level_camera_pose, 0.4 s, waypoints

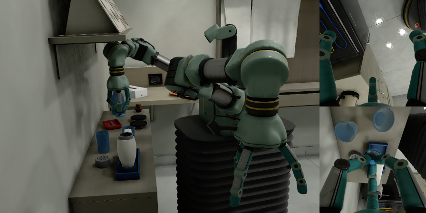R -179 350 1213, 0 100 0, 93 0 -36, 8, tips 0 -13 146, 10 6 146, -10 5 146. L 186 323 551, 0 100 0, -24 0 97, 142, tips 0 82 147, 71 -41 147, -71 -41 147. Base. Camera 545, -1 27 96, 100 4 0
R455588553500600500593500464008t500500500i500500500m500500500 L546581388500600500476500597142t500500500i500500500m500500500 B500500500

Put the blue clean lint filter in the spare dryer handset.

R462588522501600500599499512000t500509495i488493493m511493494
